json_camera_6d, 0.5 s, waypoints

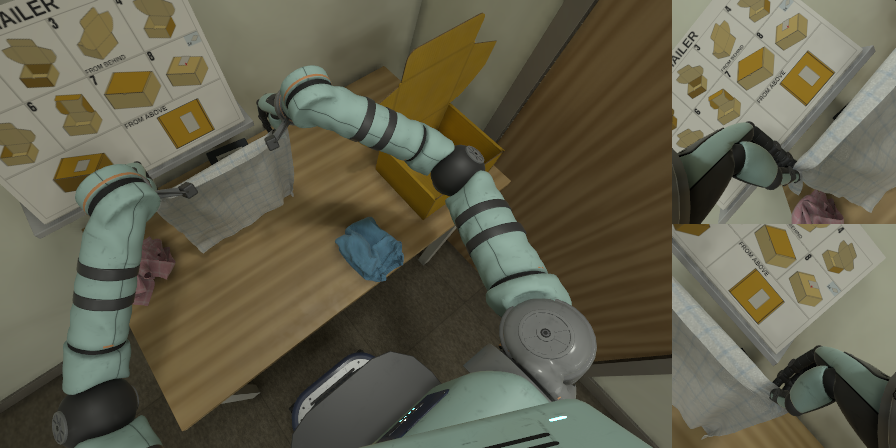R -125 -190 708, -8 36 93, -64 -74 23, 0, tips 14 35 103, 19 47 104, 3 46 104. L -333 -52 636, -8 35 93, 55 80 -25, 0, tips 12 -30 105, 18 -41 105, 6 -40 105. Base. Camera 897, 3 -42 -91
{"right": {"position": [-0.125, -0.190, 0.708], "rotation": [-0.767, 0.571, -0.293, -0.636, -0.736, 0.231], "gripper": 0.000, "thumb": [0.014, 0.035, 0.103], "index": [0.019, 0.047, 0.104], "middle": [0.003, 0.046, 0.104]}, "left": {"position": [-0.333, -0.052, 0.636], "rotation": [0.832, -0.491, 0.259, 0.549, 0.798, -0.250], "gripper": 0.000, "thumb": [0.012, -0.030, 0.105], "index": [0.018, -0.041, 0.105], "middle": [0.006, -0.040, 0.105]}, "base": [0.000, 0.000, 0.000]}

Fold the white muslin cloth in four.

{"right": {"position": [-0.136, -0.185, 0.723], "rotation": [-0.772, 0.565, -0.290, -0.629, -0.744, 0.226], "gripper": 0.000, "thumb": [0.015, 0.051, 0.096], "index": [0.017, 0.035, 0.099], "middle": [0.004, 0.041, 0.102]}, "left": {"position": [-0.343, -0.048, 0.651], "rotation": [0.827, -0.501, 0.255, 0.557, 0.793, -0.248], "gripper": 0.000, "thumb": [0.015, -0.056, 0.094], "index": [0.015, -0.025, 0.097], "middle": [0.004, -0.033, 0.101]}, "base": [0.000, 0.000, 0.000]}
